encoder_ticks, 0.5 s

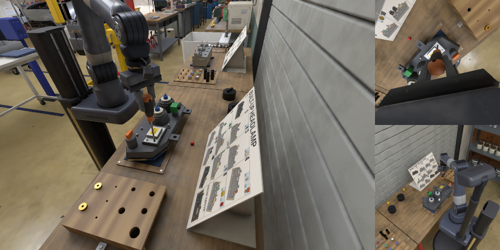R joints 37 23 84 0 73 -6, 400 -256 1114, 0 0 -100, -52 -86 0, 32. Torso joints 561. Base. Camera 649 -701 1417, -20 76 -63, 97 23 -3
2469,2304,3009,2048,2876,1980,32,561,0,0,2048

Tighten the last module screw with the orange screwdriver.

2473,2306,3010,2050,2878,2734,0,561,0,0,2048
